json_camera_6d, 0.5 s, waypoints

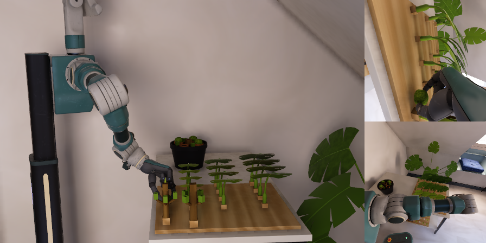R -54 257 1564, 27 87 -42, 92 -10 38, 16, tips 15 25 124, 15 68 125, 6 44 64, -10 41 57, -22 41 52. Base. Camera 594, -2 -98 -19
{"arm": {"position": [-0.054, 0.257, 1.564], "rotation": [-0.291, 0.489, 0.822, 0.918, -0.100, 0.384], "gripper": 0.016, "thumb": [0.015, 0.025, 0.124], "index": [0.015, 0.068, 0.125], "middle": [0.006, 0.044, 0.064], "ring": [-0.010, 0.041, 0.057], "little": [-0.022, 0.041, 0.052]}, "base": [0.000, 0.000, 0.000]}

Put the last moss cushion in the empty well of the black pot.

{"arm": {"position": [-0.067, 0.249, 1.585], "rotation": [-0.292, 0.712, 0.638, 0.842, -0.124, 0.524], "gripper": 0.002, "thumb": [0.016, 0.032, 0.123], "index": [0.017, 0.061, 0.124], "middle": [0.006, 0.044, 0.063], "ring": [-0.011, 0.043, 0.056], "little": [-0.022, 0.042, 0.051]}, "base": [0.000, 0.000, 0.000]}
